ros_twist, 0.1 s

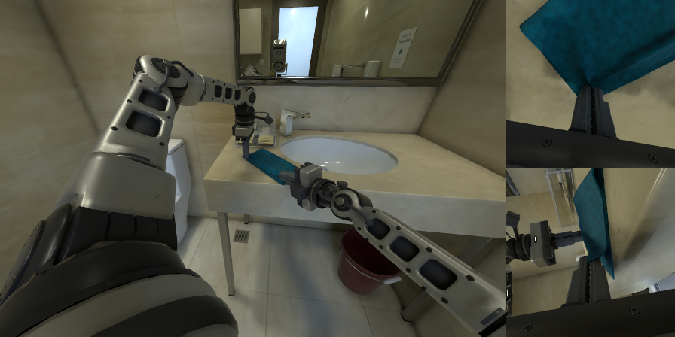R 438 359 823, 14 97 -21, 6 -22 -97, 2. L 444 567 815, 0 0 -100, -73 -68 0, 2. Camera 95 71 1105, 53 68 -50, 79 -61 0

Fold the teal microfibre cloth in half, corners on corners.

right_twist: {linear: {x: 0.000, y: 0.000, z: 0.000}, angular: {x: 0.00, y: 0.00, z: 0.00}}
right_gripper: {position: 0.013}
left_twist: {linear: {x: 0.000, y: 0.000, z: 0.000}, angular: {x: 0.00, y: 0.00, z: 0.00}}
left_gripper: {position: 0.026}
